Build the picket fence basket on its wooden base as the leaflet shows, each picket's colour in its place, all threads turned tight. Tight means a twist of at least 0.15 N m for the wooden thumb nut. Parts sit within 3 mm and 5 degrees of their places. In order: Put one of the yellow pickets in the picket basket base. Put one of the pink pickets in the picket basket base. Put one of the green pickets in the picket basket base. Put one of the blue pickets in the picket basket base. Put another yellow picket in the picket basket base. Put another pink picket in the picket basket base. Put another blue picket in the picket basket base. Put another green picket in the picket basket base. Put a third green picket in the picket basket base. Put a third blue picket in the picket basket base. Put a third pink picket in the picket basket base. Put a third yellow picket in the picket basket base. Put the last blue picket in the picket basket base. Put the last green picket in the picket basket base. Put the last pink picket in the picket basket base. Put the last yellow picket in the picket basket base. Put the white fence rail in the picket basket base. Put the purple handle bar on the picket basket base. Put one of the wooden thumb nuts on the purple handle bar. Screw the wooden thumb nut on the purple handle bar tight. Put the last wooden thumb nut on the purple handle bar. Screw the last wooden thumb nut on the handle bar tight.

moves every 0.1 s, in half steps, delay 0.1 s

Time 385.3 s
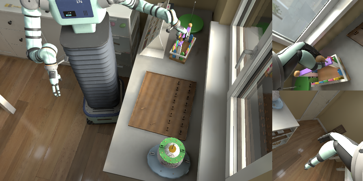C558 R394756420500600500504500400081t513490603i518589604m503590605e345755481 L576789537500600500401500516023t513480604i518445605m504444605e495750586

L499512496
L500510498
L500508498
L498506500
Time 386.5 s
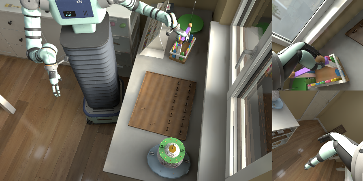C558 R394756420500600500504500400081t513490603i518589604m503590605e345755481 L577795536500600500402500518023t512479604i518444605m504444605e494752585

L498496500500576502500t499500500i500500499m501500500
L496496503498592500500t500499500i500501500m500501500e552416545
L499496504498596500500i500501500m500501500
L500496502498596500500e553458498
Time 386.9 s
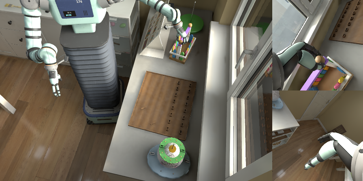C558 R394756421500600500504500400081t513490603i518589604m503590605e345755481 L576795536500600501432499573026t512481605i518443605m504443606e502737595

L498494500498598500500
L498494500498598500500t499498499i500503499
L498496500498598500500
L498496500500598500500t499498499m500501499
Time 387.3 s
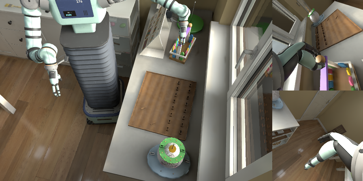C558 R394756420500600500504500400081t513490603i518589604m503590605e345755481 L576795536500600500490500599026t512481605i518442606m504443606e514732591

L500494500500598500500i499503499
L500494500500598502500t501497499i500503499m500502499
L498496500502596502500t501493499i500506499m500503499
L498496500502598500500t502489498i500508498m500504499
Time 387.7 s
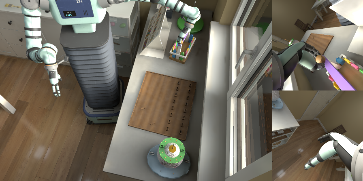C558 R394756420500600500504500400081t513490603i518589604m503590605e345755481 L577795536500600499567501574025t512480604i518442605m503444605e528730577

L500496500502598500500t501489498
L500496500502598500500t500490498
L500496500502598500500
L500496500502598500500t499491498
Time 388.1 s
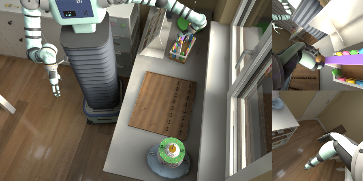C558 R393756420500600500504500400081t513490603i518589604m503590605e345755481 L577795536500600499600500509023t513479604i518443605m503444605e537728563

L500496500502598500500t499492498i500507498
L500496500502598500500t499493499e503496495
L500496500502598500500t500494499i500506499m500503499e503490505
L500496500500598500500i499507499e499490516
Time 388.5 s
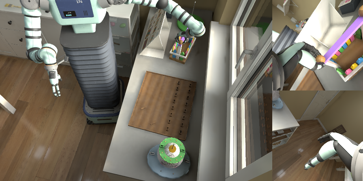C558 R394756420500600500504500400081t513490603i518589604m503590605e345755481 L577795536500600500579500439023t512479604i518443605m503444605e539728559

L500496500500598500500t500494499i499506499
L498496500500596500500t500495499i499505499m501502500e480512535
L498496500500582498500t500497499i500504499
L498496500500564498500t500498500i500503500m501501500
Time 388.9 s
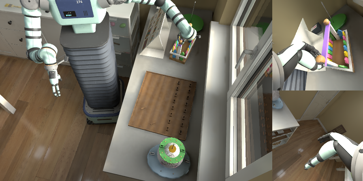C558 R394756420500600500504500400081t513490603i518589604m503590605e345755481 L577795536500600500517500401024t512479604i517443605m503444605e537728565

L498496498500536500500t500498500
L498498498500512500500t500498500
Lt500499500i500502499
hold
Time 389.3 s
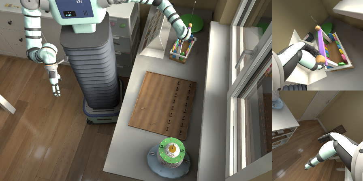C558 R394756420500600500504500400081t513490603i518589604m503590605e345755481 L577795536500600500494500400025t512480605i518442606m504443606e533730569

Lm500501500
L500496500500496500500t500499500i500501500m500501500
L500496500500488500500t500501500i500500501m500499500
L498498500500468500500i500499501m500499500
L498498500500444500500t500502500i500498500m500498500
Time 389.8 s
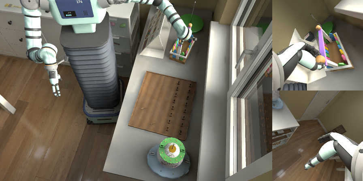C558 R394756420500600500504500400081t513490603i518589604m503590605e345755481 L577795536500600500498500400026t512481605i518442606m504443606e534730569

L498496500500424500500t500503500i500497500m500497500
L498496500500412500500t500506500i500493500m500494500
L498496500500406500500t501503500i500495499m500495499e514488471
L496494503500406500500i500498499
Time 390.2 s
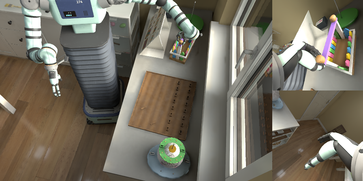C558 R394756420500600500504500400081t513490603i518589604m503590605e345755481 L577795536500600500551500414033t512484605i518438606m504439606e539725562

L496494503500406500500
L496496503500406500500
L496498503500406500500
L496496503500406500500
